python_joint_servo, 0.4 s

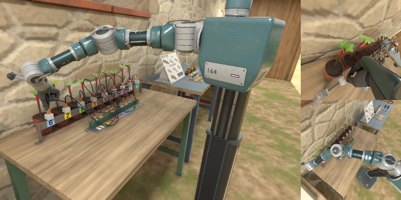R joints 82 62 -116 47 -104 81 -53, 445 -668 170, 4 -4 -100, -70 -72 1, 0, tips 15 39 126, 17 55 126, 6 44 66, -10 42 59, -22 40 54. Torso joints 830. Base. Camera 689 250 558, -68 -64 -37, -70 71 6
arm.servo_j([1.434, 1.086, -2.025, 0.817, -1.817, 1.411, -0.924])
arm.gripper.move(0.000)
arm.move_thumb(0.015, 0.039, 0.126)
arm.move_index(0.017, 0.055, 0.126)
arm.move_middle(0.006, 0.044, 0.066)
arm.move_ring(-0.010, 0.042, 0.059)
arm.move_little(-0.022, 0.040, 0.054)
torso.move(0.830)
base.move(0.000, 0.000, 0.000)

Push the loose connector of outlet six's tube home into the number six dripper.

arm.servo_j([1.406, 1.071, -2.024, 0.789, -1.799, 1.393, -0.934])
arm.move_thumb(0.016, 0.051, 0.122)
arm.move_index(0.018, 0.043, 0.123)
arm.move_little(-0.021, 0.040, 0.054)
torso.move(0.829)
